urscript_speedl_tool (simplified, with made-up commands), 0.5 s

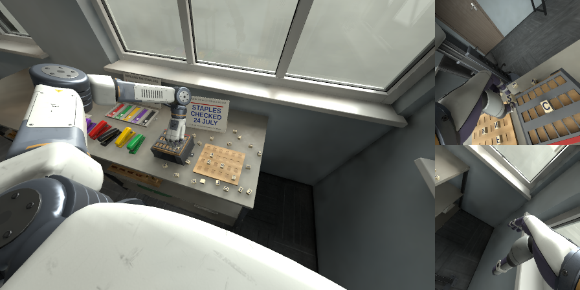R 548 369 23, 0 100 0, 38 0 93, 96, tips 15 -12 123, 21 106 124, 4 106 125, -13 107 122, -28 104 102. L -189 539 405, 1 100 -1, 26 0 96, 9, tips 15 -29 124, 16 -62 126, 6 -44 66, -9 -41 59, -21 -40 54. Base. Head 22 53. Camera 673, 0 80 60, 100 0 0

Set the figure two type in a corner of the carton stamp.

right: speedl(in_tool([0.000, 0.000, 0.000, 0.00, 0.00, 0.00]), a=5)
right: rq_move(0)
right: set_thumb([0.000, 0.000, 0.000])
right: set_index([0.000, 0.000, 0.000])
right: set_middle([0.000, 0.000, 0.000])
right: set_ring([0.000, 0.000, 0.000])
right: set_little([0.000, 0.000, 0.000])
left: speedl(in_tool([0.010, 0.006, 0.008, -0.01, 0.00, 0.06]), a=5)
left: rq_move(255)
left: set_thumb([0.000, 0.000, 0.000])
left: set_index([0.000, 0.000, 0.000])
left: set_middle([0.000, 0.000, 0.000])
left: set_ring([0.000, 0.000, 0.000])
left: set_little([-0.001, -0.002, -0.002])
set_base([0.000, 0.000, 0.000])
set_head([0.00, 0.00])
